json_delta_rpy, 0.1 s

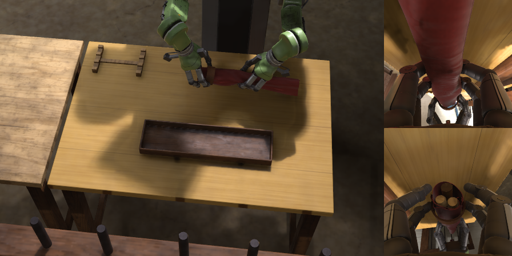R 420 -76 92, -10 37 -92, -99 -2 10, 53, tips 18 -34 147, 18 35 146, -18 36 147, -18 -36 147. L 412 66 64, 2 -54 -84, 100 3 1, 3, tips 18 9 142, 18 -10 143, -18 -18 145, -18 14 144. Base. Camera 1654 54 1589, -56 -8 -83, -13 99 -1

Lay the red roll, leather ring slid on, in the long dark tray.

{"right": {"position": {"x": 0.0, "y": 7.5, "z": -0.6}}, "left": {"grip": 0.00}}
